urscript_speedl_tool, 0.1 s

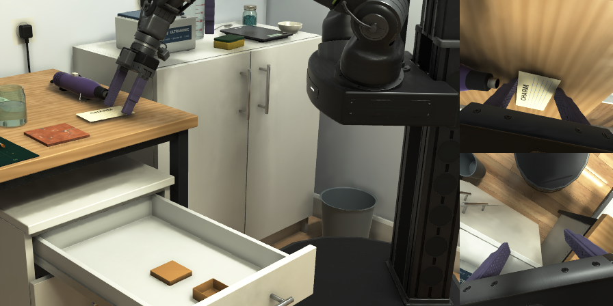R -48 351 1962, 0 100 0, 1 0 -100, 110. L -269 512 1707, -39 87 -32, 64 0 -77, 76. Camera 1282, 1 35 94, 100 -2 0

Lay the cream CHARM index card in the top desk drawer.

speedl(in_tool([0.000, 0.000, 0.000, 0.00, 0.00, 0.00]), a=5) # right
rq_move(0) # right
speedl(in_tool([-0.072, 0.072, -0.097, 0.04, -0.01, 0.08]), a=5) # left
rq_move(82) # left
